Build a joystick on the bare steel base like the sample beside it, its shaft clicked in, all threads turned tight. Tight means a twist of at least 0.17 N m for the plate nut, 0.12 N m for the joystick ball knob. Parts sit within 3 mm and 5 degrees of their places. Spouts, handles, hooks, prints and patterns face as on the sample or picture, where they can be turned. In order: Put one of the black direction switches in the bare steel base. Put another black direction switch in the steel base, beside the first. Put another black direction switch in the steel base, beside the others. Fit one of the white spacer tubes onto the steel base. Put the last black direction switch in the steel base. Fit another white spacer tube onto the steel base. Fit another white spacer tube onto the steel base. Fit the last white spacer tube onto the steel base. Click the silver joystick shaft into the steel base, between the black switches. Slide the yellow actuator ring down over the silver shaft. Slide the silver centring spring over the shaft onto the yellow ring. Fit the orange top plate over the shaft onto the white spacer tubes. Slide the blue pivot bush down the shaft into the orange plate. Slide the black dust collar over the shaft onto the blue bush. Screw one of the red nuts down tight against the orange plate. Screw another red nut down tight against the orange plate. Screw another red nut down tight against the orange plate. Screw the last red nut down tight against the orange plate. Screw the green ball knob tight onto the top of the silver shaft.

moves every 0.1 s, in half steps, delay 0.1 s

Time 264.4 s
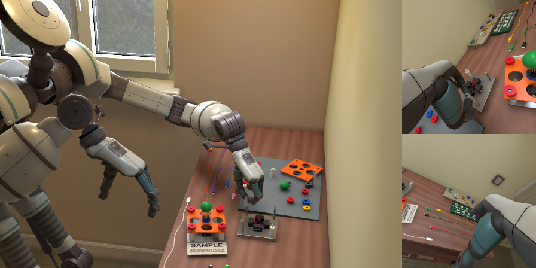C527 R461686527501600500592500461119t521486652i530630654m506630655e348690491 L543747620504600495438506578002t524458633i527428635m509444579e485725746

hold
L499502498
L500506500
L498512501
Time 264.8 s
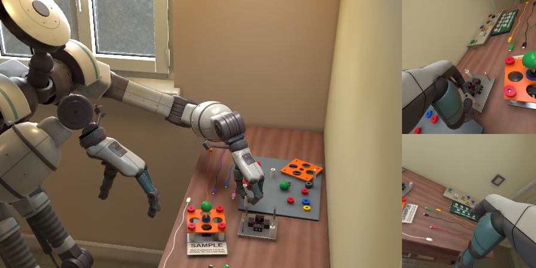C527 R461686527501600500592500461119t521486652i530630654m506630655e348690491 L543747619504600495438506578002t524458633i527428635m509444579e486725745

L498514501
L500516500
L502512499
L500512500
